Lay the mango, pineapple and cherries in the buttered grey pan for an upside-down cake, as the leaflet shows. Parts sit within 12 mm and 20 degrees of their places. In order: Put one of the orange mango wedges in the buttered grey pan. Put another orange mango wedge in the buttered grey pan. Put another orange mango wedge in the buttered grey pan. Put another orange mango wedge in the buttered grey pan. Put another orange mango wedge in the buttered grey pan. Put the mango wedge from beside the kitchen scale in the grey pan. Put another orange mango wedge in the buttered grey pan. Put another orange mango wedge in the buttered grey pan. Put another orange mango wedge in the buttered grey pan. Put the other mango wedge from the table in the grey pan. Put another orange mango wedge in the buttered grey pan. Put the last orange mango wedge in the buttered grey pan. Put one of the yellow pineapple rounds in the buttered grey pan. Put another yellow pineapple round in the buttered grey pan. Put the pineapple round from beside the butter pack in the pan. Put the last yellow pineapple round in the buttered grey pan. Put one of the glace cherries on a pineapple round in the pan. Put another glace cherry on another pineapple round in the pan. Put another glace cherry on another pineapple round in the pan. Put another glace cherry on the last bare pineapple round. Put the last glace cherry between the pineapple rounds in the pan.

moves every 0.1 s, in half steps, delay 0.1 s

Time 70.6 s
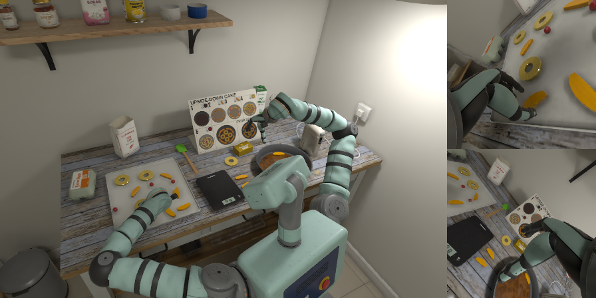C539 R540658467500600500443500582080t513490603i518589604m503590605e622643455 L432733424500600500584500445025t512487605i513434605m506463562e429682340

L502466499500532500500t500514500i500486500
L502478499500534500500
L501484497502536499500
L501488497502536499500
L501490497500536500500
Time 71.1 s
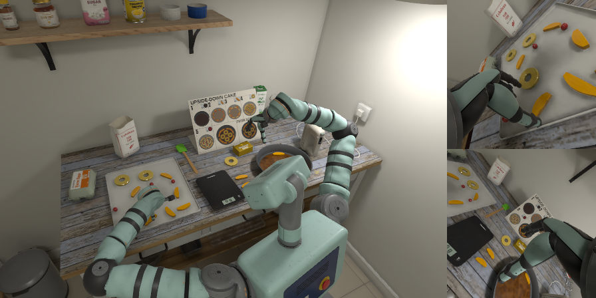C539 R540658467500600500443500582080t513490603i518589604m503590605e622643455 L432726424500600500559500420048t512502605i513419605m506463562e429679332

L502492499500536500500
L504494498500536500500
L503494496500536500500
L501496497502536499500
L502498499502536499500
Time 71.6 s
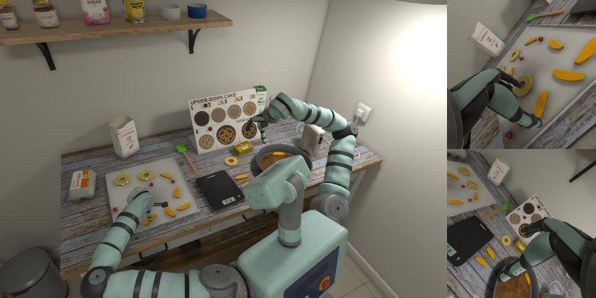C539 R540658467500600500443500582080t513490603i518589604m503590605e622643455 L432726424500600500528500404048t512502605i513419605m506463562e429680327

L504496498500534500500
L504496498500536500500
L502496499500536500500
L502498499500536500500
L504498498500536500500e499506512
